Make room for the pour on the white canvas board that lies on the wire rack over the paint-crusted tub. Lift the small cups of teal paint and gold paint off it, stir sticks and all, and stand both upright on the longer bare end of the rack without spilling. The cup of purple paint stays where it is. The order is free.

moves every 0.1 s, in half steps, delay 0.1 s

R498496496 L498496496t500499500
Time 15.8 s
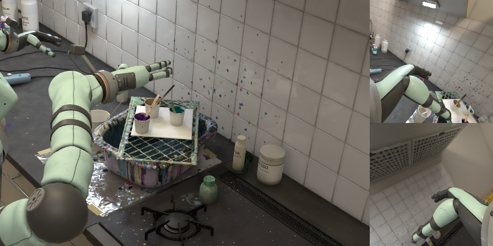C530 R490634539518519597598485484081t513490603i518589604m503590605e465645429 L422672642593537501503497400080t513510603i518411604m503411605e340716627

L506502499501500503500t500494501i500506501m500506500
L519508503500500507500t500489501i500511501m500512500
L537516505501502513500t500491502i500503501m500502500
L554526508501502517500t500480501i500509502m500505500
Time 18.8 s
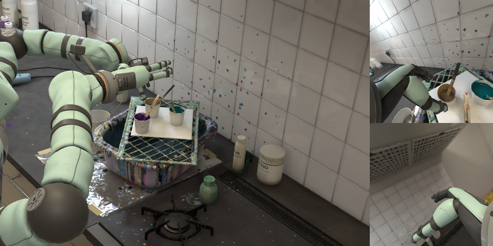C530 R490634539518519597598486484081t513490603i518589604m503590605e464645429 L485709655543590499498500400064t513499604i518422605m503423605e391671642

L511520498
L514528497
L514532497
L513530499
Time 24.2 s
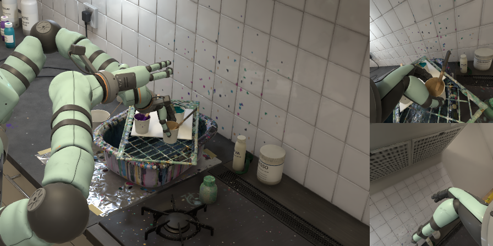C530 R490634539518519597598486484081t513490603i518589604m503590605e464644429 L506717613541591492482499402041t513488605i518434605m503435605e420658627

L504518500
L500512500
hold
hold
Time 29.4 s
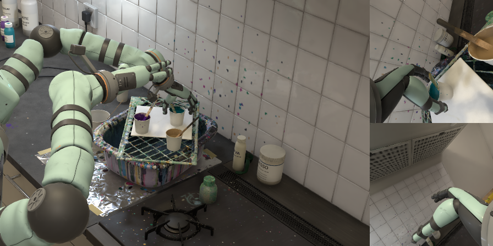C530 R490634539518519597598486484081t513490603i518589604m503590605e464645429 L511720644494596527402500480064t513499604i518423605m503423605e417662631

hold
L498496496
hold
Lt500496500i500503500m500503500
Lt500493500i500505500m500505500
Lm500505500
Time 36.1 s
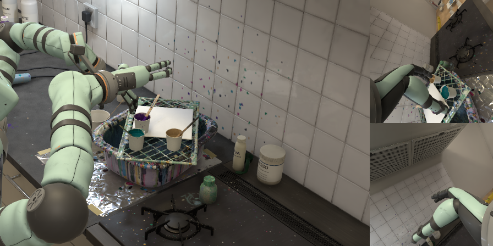C530 R490634539518519597598486484081t513490603i518589604m503590605e464645429 L469693599505596528401501516070t512502605i518419605m503419605e391666640

hold
hold
hold
L498496496
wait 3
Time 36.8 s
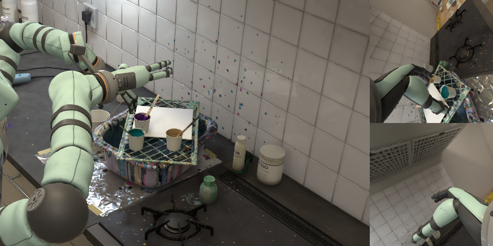C530 R490634539518519597598486484081t513490603i518589604m503590605e464645429 L469693599505596528401500515070t512502605i518419605m503419605e391666640

hold
hold
hold
hold
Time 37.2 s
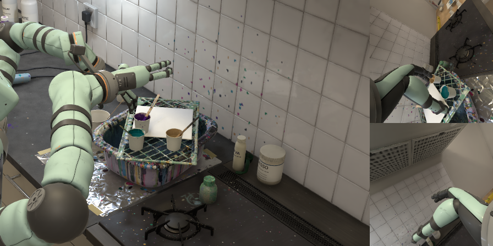C530 R490634539518519597598486484081t513490603i518589604m503590605e464645429 L469693599505596528401500515070t512502605i518419605m503419605e391666640

hold
hold
hold
hold
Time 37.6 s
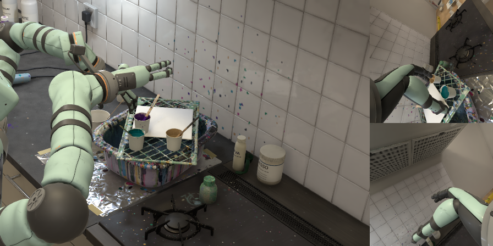C530 R490634539518519597598486484081t513490603i518589604m503590605e464645429 L469693599505596528401500515070t512502605i518419605m503419605e391666640

done
